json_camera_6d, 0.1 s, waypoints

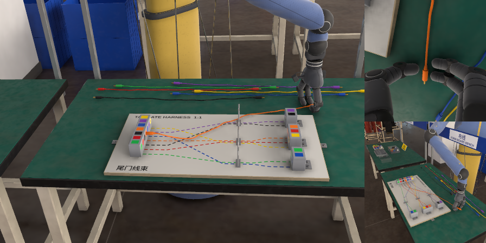R 507 -57 1711, 6 85 52, -17 -51 84, 24, tips 0 -24 158, 15 22 159, -15 22 159. Base. Camera 882, -6 -85 -52
{"arm": {"position": [0.507, -0.057, 1.711], "rotation": [-0.983, 0.143, -0.118, -0.175, -0.506, 0.844], "gripper": 0.024, "thumb": [0.000, -0.024, 0.158], "index": [0.015, 0.022, 0.159], "middle": [-0.015, 0.022, 0.159]}, "base": [0.000, 0.000, 0.000]}

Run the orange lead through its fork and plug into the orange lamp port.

{"arm": {"position": [0.507, -0.053, 1.713], "rotation": [-0.983, 0.141, -0.119, -0.175, -0.507, 0.844], "gripper": 0.021, "thumb": [0.000, -0.021, 0.159], "index": [0.015, 0.019, 0.160], "middle": [-0.015, 0.019, 0.160]}, "base": [0.000, 0.000, 0.000]}
